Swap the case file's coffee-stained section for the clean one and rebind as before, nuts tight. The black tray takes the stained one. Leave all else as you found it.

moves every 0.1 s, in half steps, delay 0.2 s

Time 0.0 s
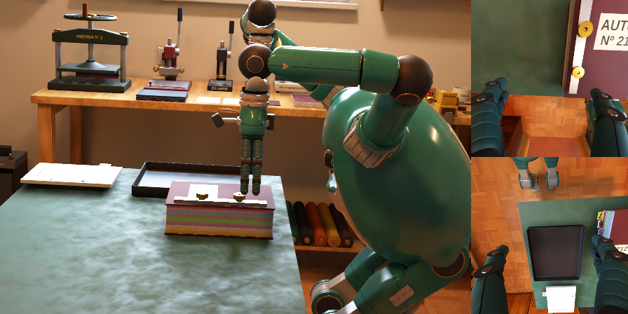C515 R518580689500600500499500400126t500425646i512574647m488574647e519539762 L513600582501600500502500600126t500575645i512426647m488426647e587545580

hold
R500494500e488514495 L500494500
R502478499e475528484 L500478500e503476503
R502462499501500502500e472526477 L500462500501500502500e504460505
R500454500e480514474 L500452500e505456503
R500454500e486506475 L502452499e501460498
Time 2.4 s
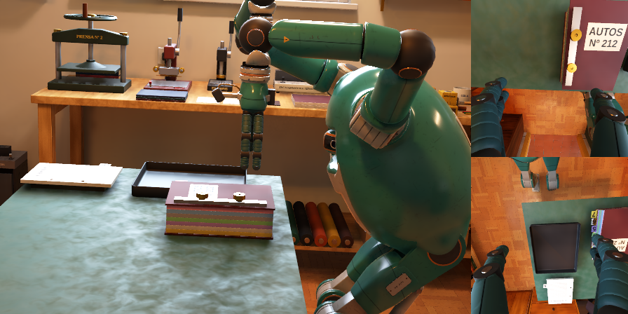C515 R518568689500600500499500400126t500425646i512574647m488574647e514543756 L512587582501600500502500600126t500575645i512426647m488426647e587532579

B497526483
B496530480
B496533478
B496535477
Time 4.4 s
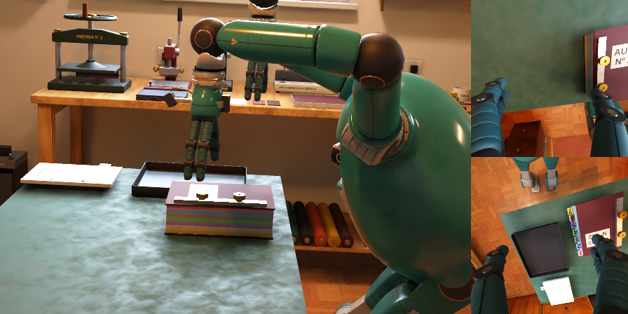C515 R518568663500600500479500402126t500425646i512574647m488574647e527543730 L490587559501600500522499597126t500575645i512426647m488426647e563532542

R520498548e523472560 L505502511499522502500t500488500i500512500m500512500
R525500557e533466572 L508502512500544500500t500490500i500511500m500511500
R528500563e541466578 L509504516499570498500t500493500i500511500m500511500
R528500563e546466572 L509506518500590500500t500495500i500511500m500511500
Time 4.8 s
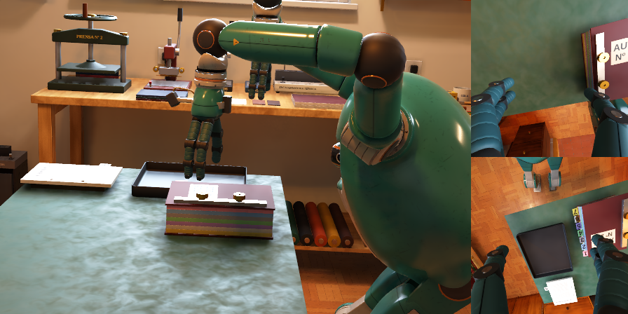C515 R521568671500600500479500402126t500425646i512574647m488574647e530539737 L491588561500600500533500594108t500563646i512438647m488438647e563532541

R528500563e551466569 L511508524500600500500t500495500i500511500m500511500
R528498563e548478565 L512508528498604501500t500494500i500511500m500511500
R527498563e539498562 L515508531498604499500t500492500i500511500m500511500
R527500563e533508557 L516510535499602498500t500492500i500511500m500511500
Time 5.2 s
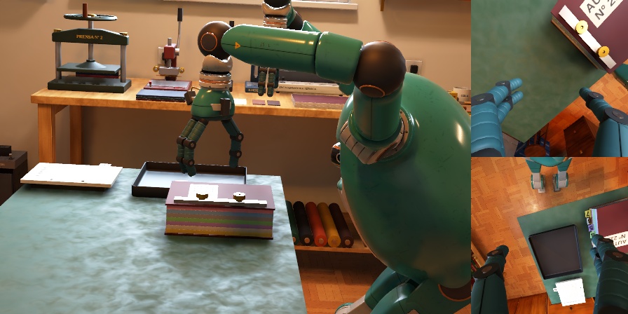C515 R527568684500600500479500402126t500425646i512574647m488574647e539532753 L493589565500600500584500553088t500556646i512451647m488451647e563536539

R527502563e535510557 L516510535500602500500t500491500i500512500m500512500
R526500561 L516510535500602500500t500491500i500512500m500512500
R528500563 L517510537499604498500t500491500i500505500m500505500
R528500563 L517512537498604499500t500491500i500506500m500506500
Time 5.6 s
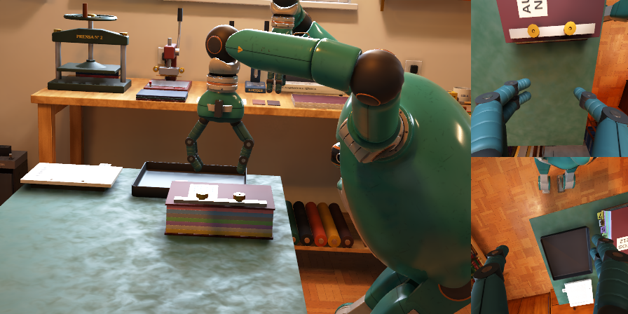C515 R533568698500600499479499402126t500425646i512574647m488574647e548532766 L496591573499600500598501480065t500546646i512464647m488464647e562539537

R527500563 L517510537498602501500t500489500
R527500563 L516510535500602500500t500497499i500504499m500504499
R528500563 L516510535499602498500t500485496i500513497m500513497
R528500561e560512543 L517510537499602498500t500497500i500501500m500501500
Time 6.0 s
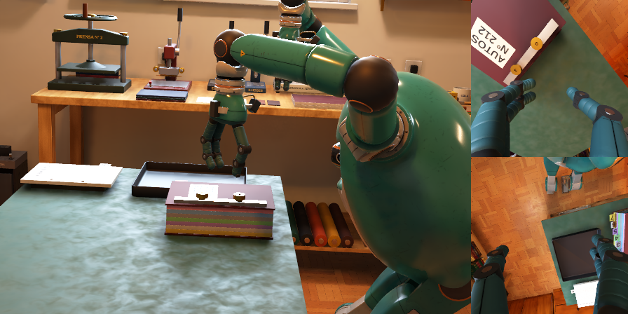C515 R539568712500600499479499402126t500425646i512574647m488574647e557535778 L500593581499600500556500417047t500535646i512471647m488471647e560542536

R526500561 L517510537500604500500t500487497i500508498m500508498
R526500561 L516510535500604500500t500502501i500494501m500494501
R523500552 L514510535500602500500t500502501
R517500537 L514512533498602501500
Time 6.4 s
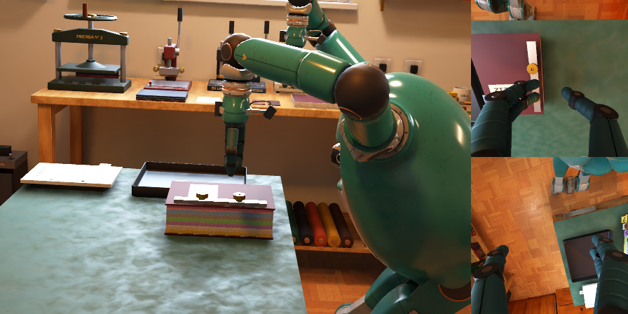C515 R544568725500600499479499402126t500425646i512574647m488574647e570539787 L504595589500600500483500401030t500525644i512478645m488478645e556545535

R507500519 L512516528498602501500
L511520524499604498500
L507522517499604498500
L505522511500602500500
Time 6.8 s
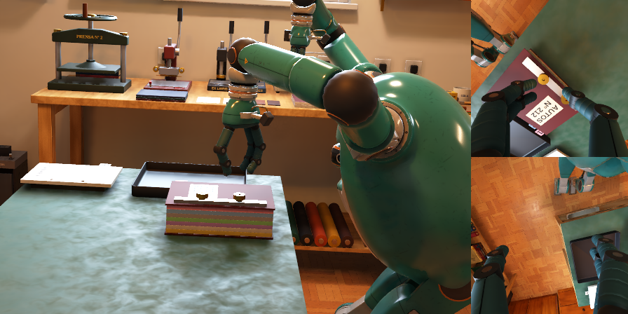C515 R547568732500600499479500402126t500425646i512574647m488574647e578541792 L507598595499600500420499441040t500529645i512472646m488472646e552548536

L504520505498602501500
L501516502498600501500
L500512500500582500500
R500500500 L500508500500560500500
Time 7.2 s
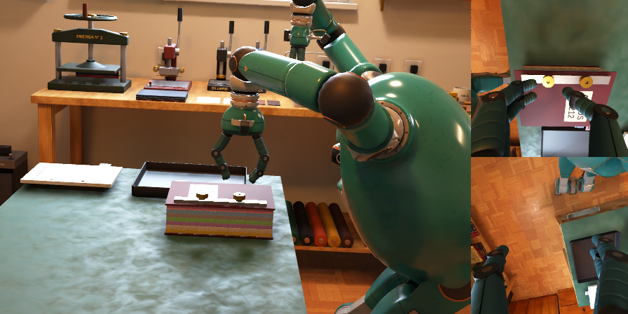C515 R547568732500600500479500402126t500425646i512574647m488574647e578541792 L508603597500600500401500513040t500529645i512472646m488472646e550549536

L500504500500532500500
hold
hold
L500498500500500500500
